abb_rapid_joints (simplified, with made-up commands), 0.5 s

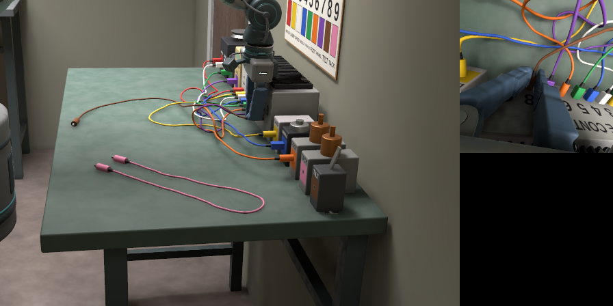R joints 14 53 68 5 59 -1, 703 -150 44, 0 8 -100, 26 96 7, 10. Torso joints 137. Base. Camera 4 -1450 520, 41 84 -36, 90 -43 4
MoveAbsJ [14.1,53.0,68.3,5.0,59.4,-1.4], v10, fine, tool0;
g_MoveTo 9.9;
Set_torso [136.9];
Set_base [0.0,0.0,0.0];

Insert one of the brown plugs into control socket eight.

MoveAbsJ [14.1,52.5,68.5,5.0,59.9,-1.4], v20, fine, tool0;
g_MoveTo 22.1;
Set_base [0.0,-0.1,0.0];
